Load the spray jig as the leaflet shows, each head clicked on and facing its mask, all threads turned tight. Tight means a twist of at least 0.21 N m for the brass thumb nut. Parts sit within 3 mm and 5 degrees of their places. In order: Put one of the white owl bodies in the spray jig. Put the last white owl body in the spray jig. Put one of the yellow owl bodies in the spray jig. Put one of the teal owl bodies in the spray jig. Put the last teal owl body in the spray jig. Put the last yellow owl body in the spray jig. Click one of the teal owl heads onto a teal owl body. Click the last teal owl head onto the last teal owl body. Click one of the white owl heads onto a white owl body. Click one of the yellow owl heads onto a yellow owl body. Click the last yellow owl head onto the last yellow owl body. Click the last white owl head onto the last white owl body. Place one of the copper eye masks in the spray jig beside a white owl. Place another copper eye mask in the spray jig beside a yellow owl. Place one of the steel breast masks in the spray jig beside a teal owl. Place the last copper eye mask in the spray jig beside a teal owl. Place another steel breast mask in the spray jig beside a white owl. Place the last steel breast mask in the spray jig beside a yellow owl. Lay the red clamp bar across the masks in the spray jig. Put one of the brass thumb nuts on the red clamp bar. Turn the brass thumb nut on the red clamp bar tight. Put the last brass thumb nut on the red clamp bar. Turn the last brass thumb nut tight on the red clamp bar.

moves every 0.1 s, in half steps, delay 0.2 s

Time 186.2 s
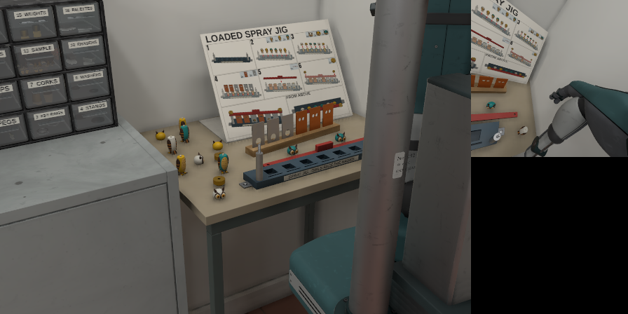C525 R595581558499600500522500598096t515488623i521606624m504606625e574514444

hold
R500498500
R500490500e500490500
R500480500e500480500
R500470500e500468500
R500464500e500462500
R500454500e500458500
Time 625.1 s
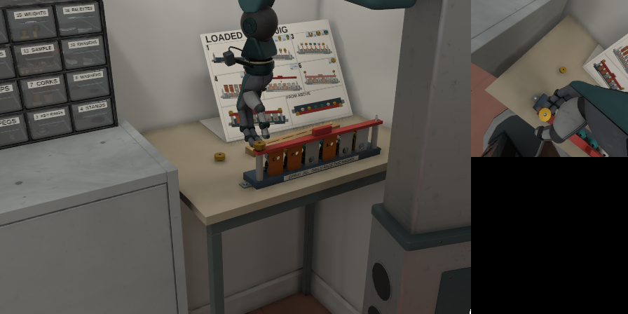C525 R510606509521580444471559575038t515520625i524573626m506573625e512459517

R509498495498618499500m500496499
R508498492498616499500
R505500494498618499500
R503500493498618499500i500498500
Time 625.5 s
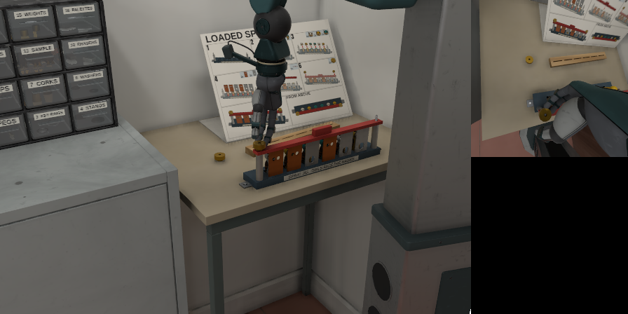C525 R509606509467580449542560568038t515520625i523572625m506574625e512459518

R501500492500618500500
R500500491500618500500m501495499
R499500493500614500500
R506500492500586500500i500499500
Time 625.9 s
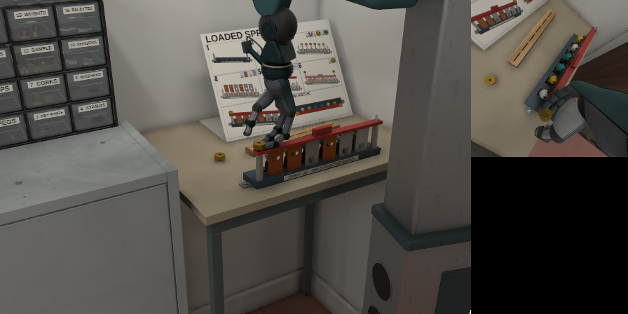C525 R509606510441580490578560514039t515520625i523573625m506574625e509459513

R515500491500554500500
R513500495500526500500
Ri500501500m499498499
Ri500502500m499503501
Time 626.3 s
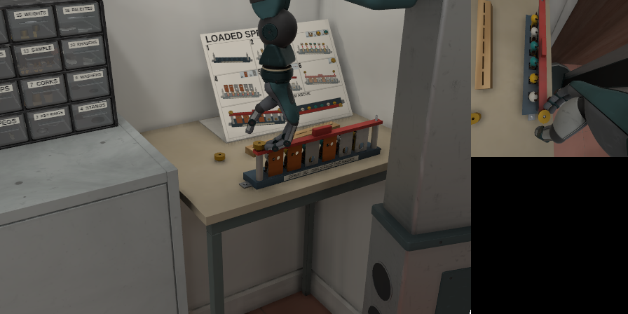C525 R511606509442580516577560479036t515520625i523572625m507569624e507460510

R500500500m500504501
R500500500500492500500m500504501
R501500507500454500500
R502500514500412500500
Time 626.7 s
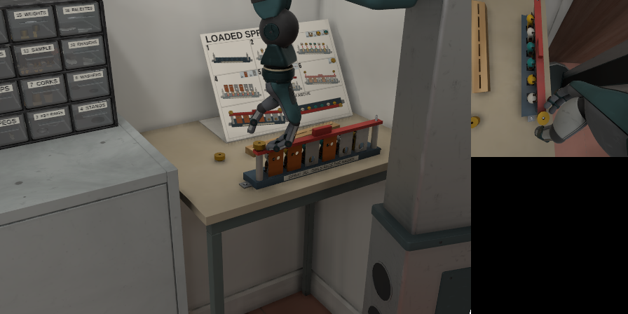C525 R511606509441580515577560480038t515520625i523574625m507573625e507460510

R499500517500390500500
R495500515500384500500
R492500514500384500500
R491498511502384501500
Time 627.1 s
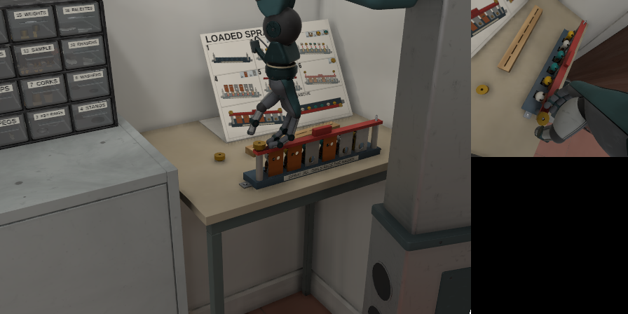C525 R511606511443580479575560528039t515520625i523574625m506574625e510460516

R489498510502384501500
R486500507500386500500
R483500503500386500500
R482500501500384500500
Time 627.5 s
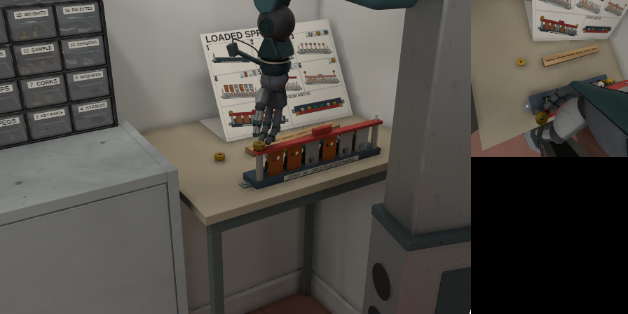C525 R510606512483580442522560577039t515520625i523574625m506574625e514459521

R484500497500384500500
R485500494500384500500
R487500490500386500500
R490498489500386500500
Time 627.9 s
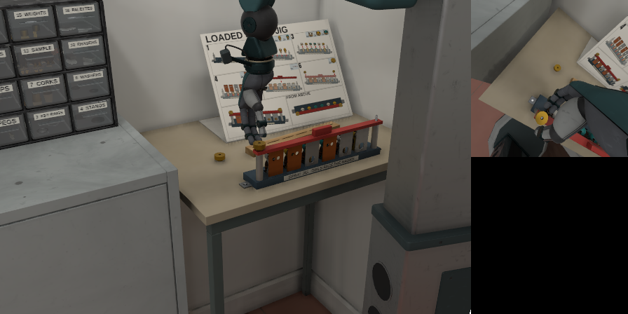C525 R509606511531580449458560568039t515520625i523574625m506574625e512459518

R493498486500386500500
R494500484500386500500
R498500484500384500500
R503500484500384500500
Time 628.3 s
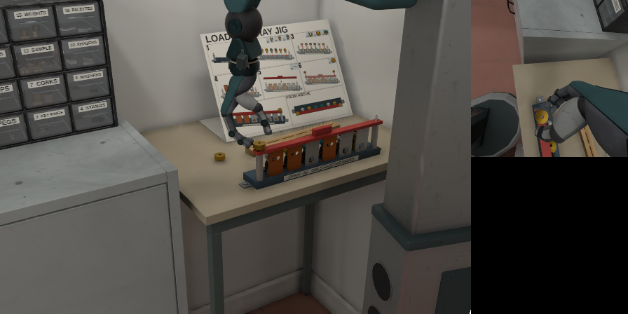C525 R508606510559580488422560516039t515520625i523574625m506574625e508459511

R505500485500386500500
R508500486499386497500
R512500488499384497500
R514500489500384500500
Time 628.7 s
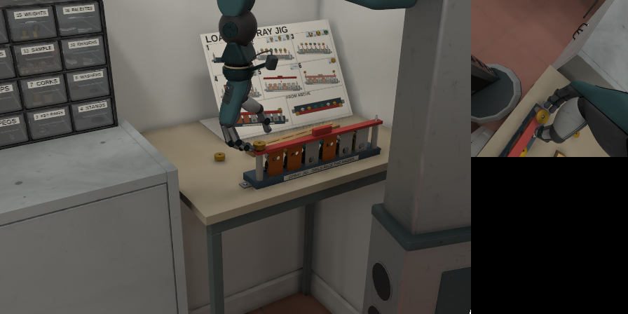C525 R508606509549580536436560453039t515520625i523574625m506574625e505459505

R514500493500384500500
R517500497498386499500
R518500499498386499500
R516500503500386500500
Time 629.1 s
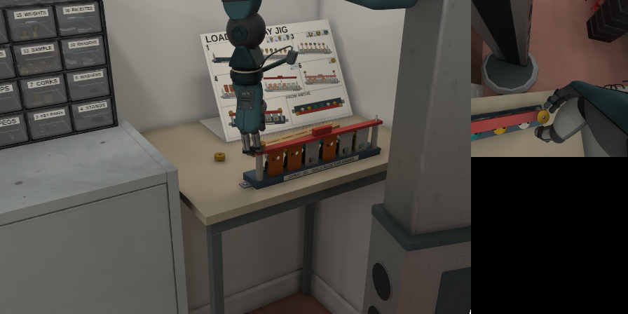C525 R509606508513580559484560422039t515520625i523574625m506574625e503459501

R515498506499386502500
R513498510500390500500
R501500513500416500500
R488500517500448500500
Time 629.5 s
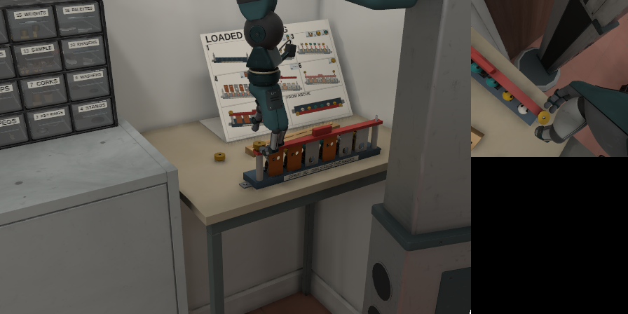C525 R511606508466580549546560435039t515520625i523574625m506574625e504459503

R488500512500476500500
hold
Rm500498500
Ri500498500m500497500
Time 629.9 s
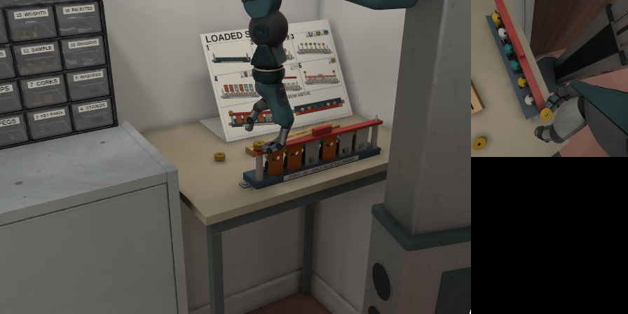C525 R510606510452580535566559454040t515520625i524575625m506576625e505459506

R495502502500510500500
R495502502502548501500
R493500501502590501500m500496500
R489500500502612501500i500498500
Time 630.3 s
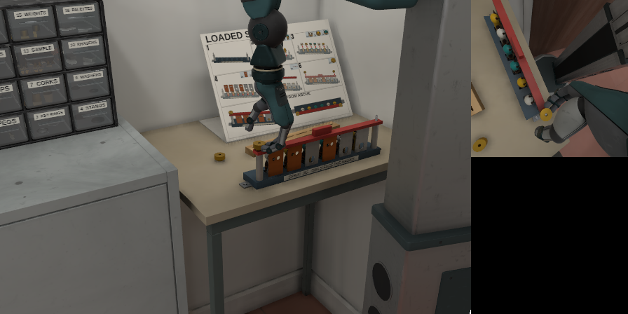C525 R510606510457581541559559445040t515520625i524574625m506575625e505459506

R488502501502618501500i500499500m500495499
R489502504502618501500
R489502506502618501500m500494499
R490502509502618501500m500493499
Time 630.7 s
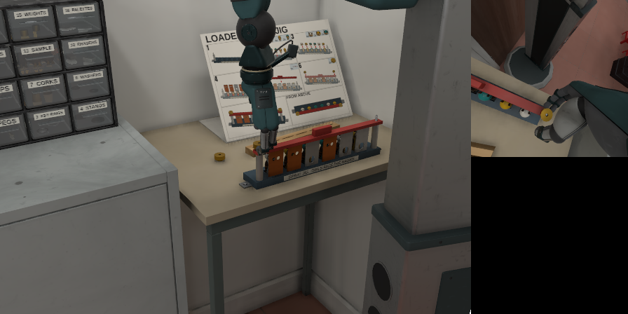C525 R510606510500580560502560420040t515520625i524573626m507577625e504459503

R493502510502618501500i500499500m500492499
R495502511501618503500
R499502513501618503500m499491499
R501502512502618501500i499497499m499491499
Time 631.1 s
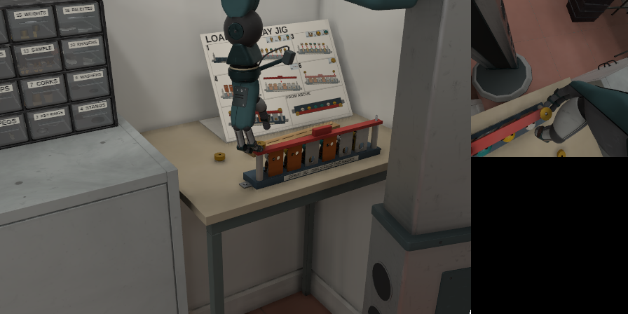C525 R510606510544580541443561445041t515520625i524575626m507576625e505459505

R504502511500618500500m499491499
R508502508500620500500i499496499
R508502506500618500500i499495500m500492498
R509500504500618500500
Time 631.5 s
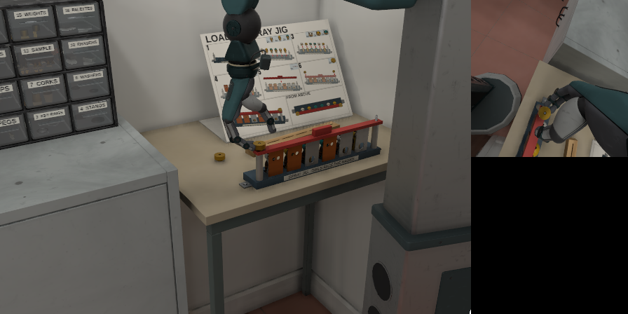C525 R510606510560580496420560505040t515520625i524576625m506573626e508459511

R510500502500618500500
R510500502500618500500i498496500
R511500500500618500500
R512498499500618500500m500494498
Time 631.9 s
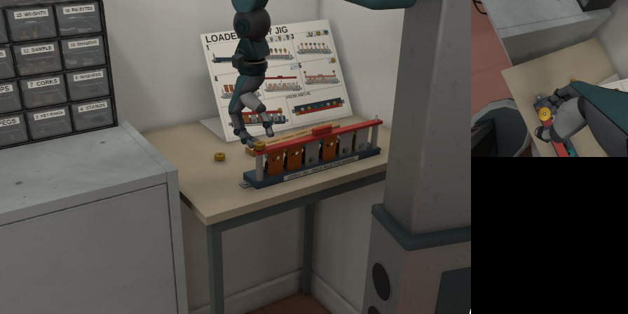C525 R510606509537580453450560562038t515520625i524574625m506573626e511459516

R510498498500618500500m500495497
R508498497500618500500
R509500495498618499500
R507498494498618499500i500497499
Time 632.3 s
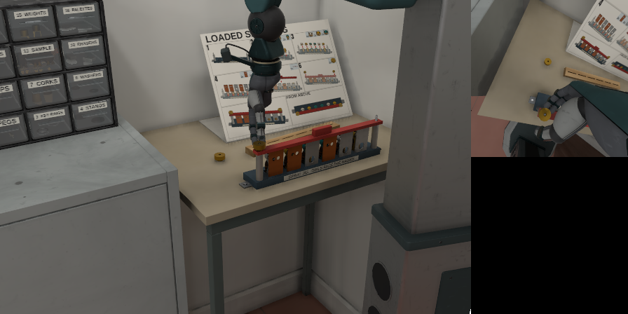C525 R509606509490580441512560579039t515520625i523573626m507574625e512459519

R505498494498618499500
R503498493498618499500i500498499
R503498493498618499500m499493498
R501500492500618500500
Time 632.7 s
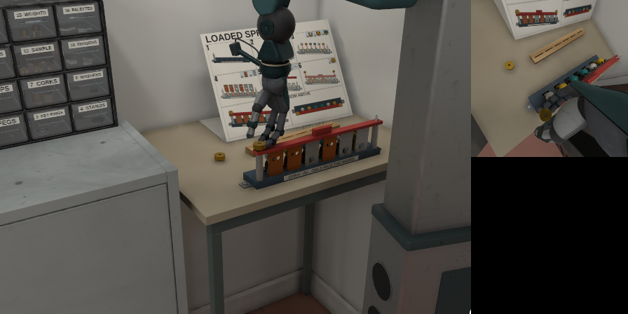C525 R509606510453580462561560551039t515520625i524572625m507574625e511459517

R500500491500612500500i500499500
R508498492500586500500m500492498
R517498492500554500500
R516498494498526499500
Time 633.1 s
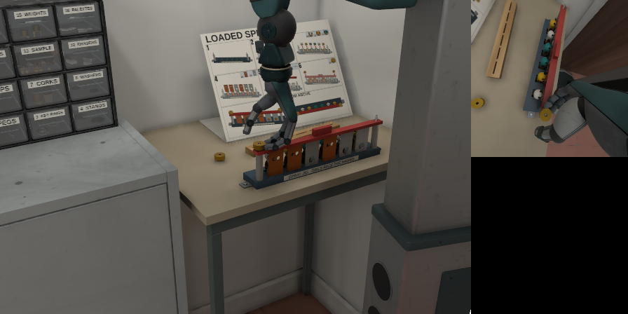C525 R510606510440580509579561488039t515520625i524572625m506574625e507460510

Ri500501501
Rm500504502
Ri500502500m500506502
R499500502500496500500t500502500i500499500m500504502
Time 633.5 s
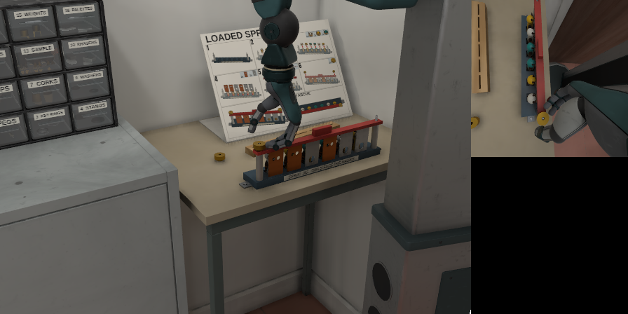C525 R512606509442580516577560479036t515520625i524573626m506568623e507460510

R502500505500472500500
R503498508500444500500
R501498512500424500500
R499498513500416500500
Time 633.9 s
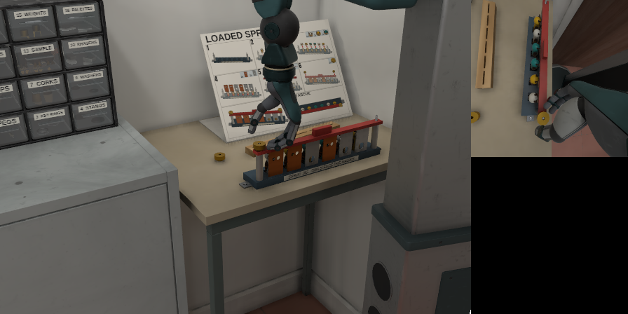C525 R512606510440580504580560495036t515521625i524572626m506572625e508460512

R495500511502412501500
R493500510502408501500
R493500510500406500500
R491498511500406500500
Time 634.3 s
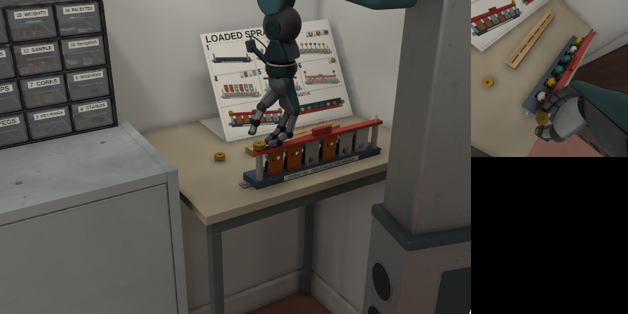C525 R511606511449580468567560543035t515521625i524572626m506572625e512459518

R489498510502404501500
R489500506502402501500
R488500503500400500500
R487500501501398498500
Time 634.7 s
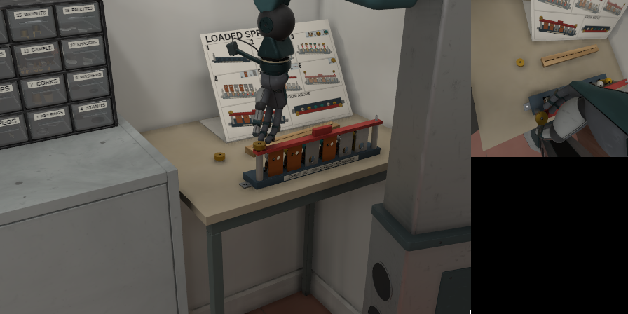C525 R510606512480580443525560576035t515521625i524572626m506572625e514458521

R485498500500400500500
R486500498500400500500
R485498494500398500500
R489498491502398501500
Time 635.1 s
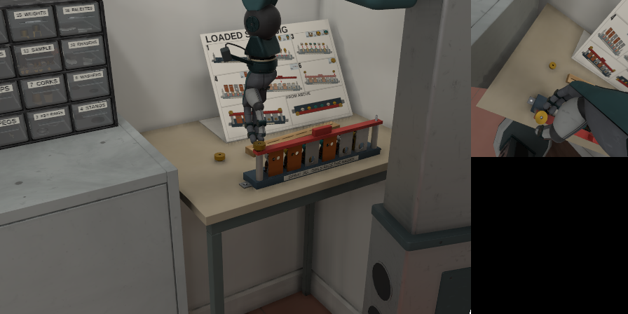C525 R509606512518580443475560576035t515521625i524572626m506572625e513458519

R491500490509404509500
R497506488518408519500
R505512485531416533500
R510518483542426543500
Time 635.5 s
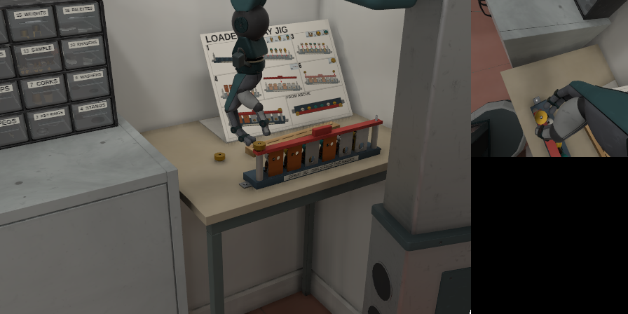C525 R508606511547585477424553539035t515521625i524572626m506572625e510458514

R512518483542440543500
R511516485537454534500
R506510492523474521500
R503504497
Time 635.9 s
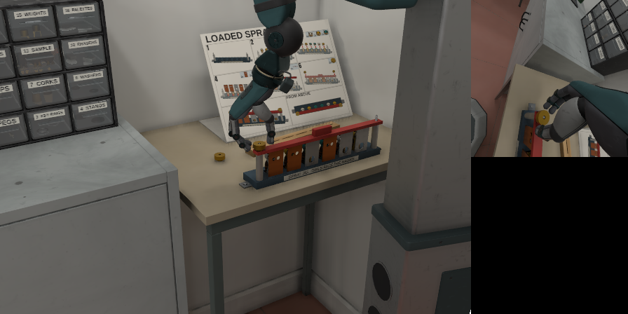C525 R509610510523595520403522509035t515521625i524572626m506572625e506467511

hold
hold
R501500498500500500500
hold
Rt500506500i500494500m500495500
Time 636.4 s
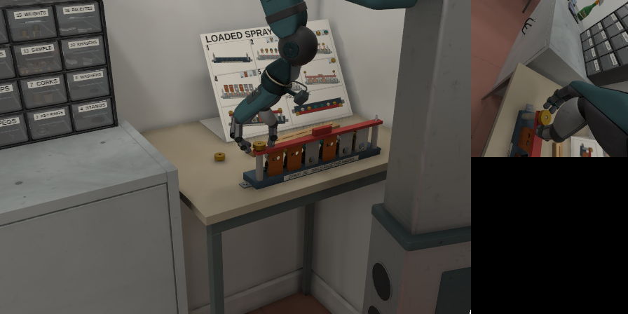C525 R509611509518595525402517506035t515521625i524572626m506572625e505470511

hold
Rt500506500i500494500m500495500
Rt500501500i500493500m500495500
Ri500494500m500495500
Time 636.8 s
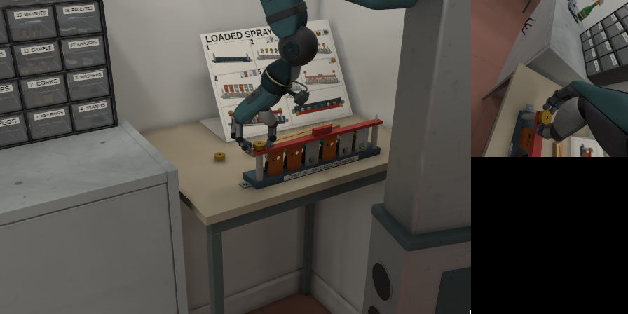C525 R509611509518595525402517506026t515526625i524567626m506567625e505470510

Ri500498500m500495500
Ri500500499m500494500
R502500501t500508498i499494498m500498499
Rt501518496i499489497m500494497
Rt502523493i498486496m499491495
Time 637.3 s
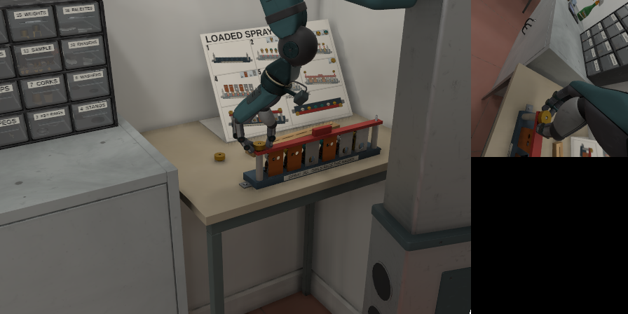C525 R509611509518595525402517506020t515527625i524563626m506562625e505470510

Rt502521494
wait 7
R502498501
R504498500
R506498501496508500500t501521493i497486496m500491496
R505498502488524503500t502524492i497485495m500489495
R505498504481538504500t502526491i497483494m500487494
R504498506478544505500i497482494m500486494
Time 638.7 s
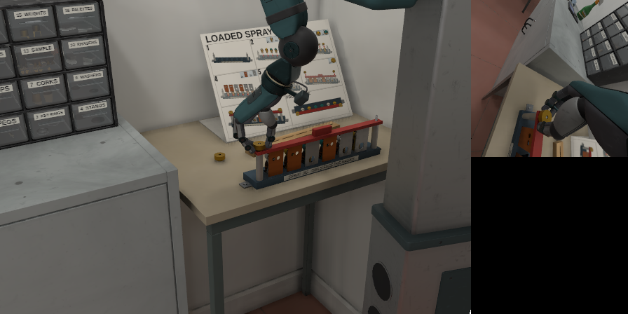C525 R509611509519595524402517507019t515528624i524563626m506562625e505470511

R504498506478546505500t503526491
R506498505480546506500
R506498505481548509500
R506498505480548511500t506526490
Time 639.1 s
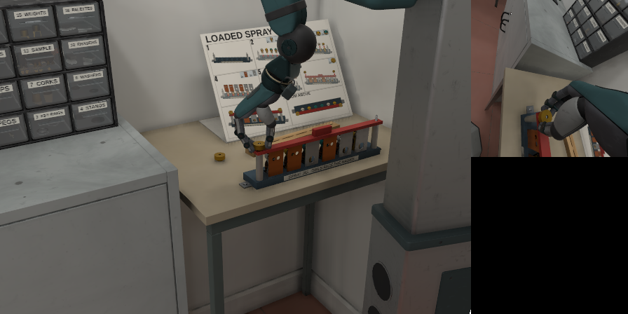C525 R509611510518598502408517536018t513529624i526562626m506563625e507469514

R506498505482548512500
R507500503484546512500
R507500503483544514500
R508500501485544515500
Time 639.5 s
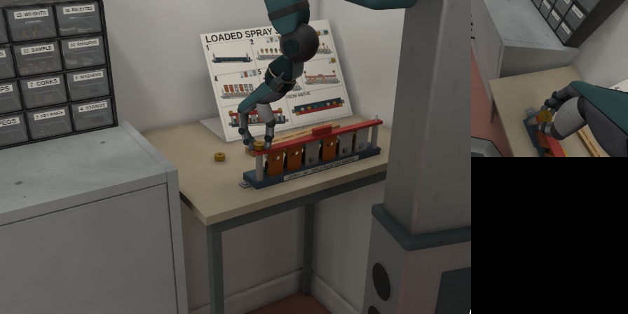C525 R510611510508598484424516562018t513529624i526562626m507562625e509470517

R506500501488534512500t507526491i495482493
hold
hold
hold
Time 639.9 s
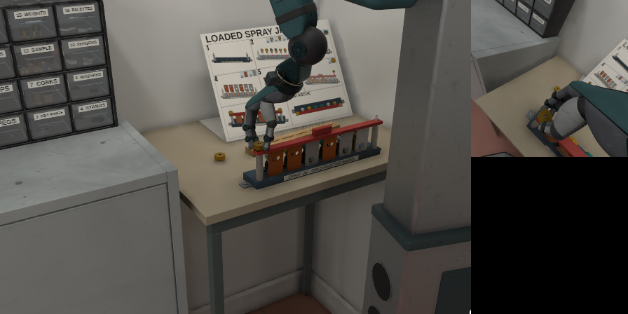C525 R510611510494597475440516578018t514529624i525562626m506562624e509472519

R500500500t502514496i498490497m500494498
R499500502t499500500i501500500m500500501
Rt500498500i500502500m500503500
Rt500497500i500505500m500505500
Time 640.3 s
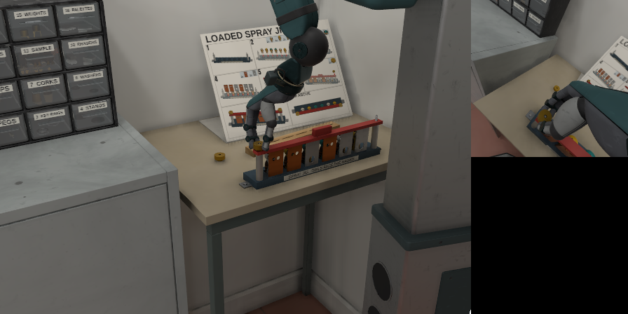C525 R510611510493597475441516579019t515528624i525562627m506561624e510472519

Rt500493499i500510499m500510500
Ri499511499m500511501
Rt500497500i499506499m500505501
R500498500501496498500t500501500i499501499
